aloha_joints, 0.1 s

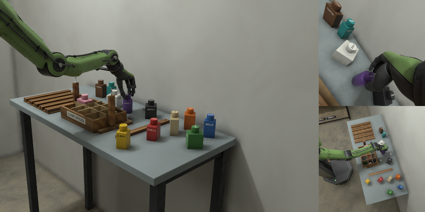R joints 37 7 57 -55 -14, 691 -251 88, 3 -24 -97, 99 12 0, 40, tips 15 19 125, 24 74 125, 6 74 125, -10 40 66. Torso joints 856. Base. Camera -509 -1256 557, 78 53 -32, 57 -82 4
[0.654, 0.118, 0.991, -0.966, -0.246, 0.42, 0.015, 0.019, 0.125, 0.024, 0.074, 0.125, 0.006, 0.074, 0.125, -0.010, 0.040, 0.066, 0.856, 0.000, 0.000, 0.000]

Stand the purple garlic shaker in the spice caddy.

[0.654, 0.117, 0.992, -0.968, -0.247, 0.33, 0.015, 0.025, 0.125, 0.024, 0.070, 0.125, 0.006, 0.069, 0.125, -0.010, 0.040, 0.066, 0.856, 0.000, 0.000, 0.000]
